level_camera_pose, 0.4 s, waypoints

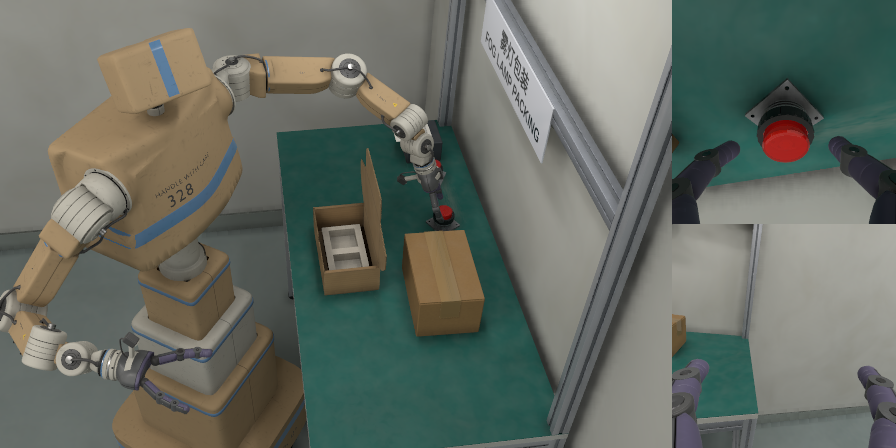R -284 1251 871, 98 7 -17, -15 -15 -98, 126, tips 0 -74 146, 0 74 147. L 283 1469 1601, 34 94 -2, 8 -1 100, 78, tips 0 47 146, 0 -47 147. Base. Camera 2340, 0 69 72, 100 1 0
R429813468598507483485485402126t500500500i500500500 L571867650534594498508499600078t500500500i500500500 B500500500

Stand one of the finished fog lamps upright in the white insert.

L573874650534594498508499600068t500495500i500505500
